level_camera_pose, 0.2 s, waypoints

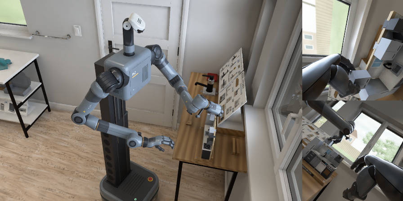R 120 1206 1115, 71 71 -1, 71 -71 -2, 63, tips 17 7 124, 27 86 125, 6 86 125, -16 86 121. L 442 1128 1347, 17 78 60, -96 1 27, 36, tips 17 -18 123, 26 -71 125, 6 -71 125, -13 -42 57. Base. Camera 2240, 1 61 80, 100 -2 0
R530802529571571499571429498063t500500500i500500500m500500500r500500500 L610782587517578560404501527036t500500500i500500500m500500500r500500500 B500500500

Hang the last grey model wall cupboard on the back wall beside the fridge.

R530801529571571499571429498063 L611786588517578560404501527021t501486497i500506499m500508498r500501501
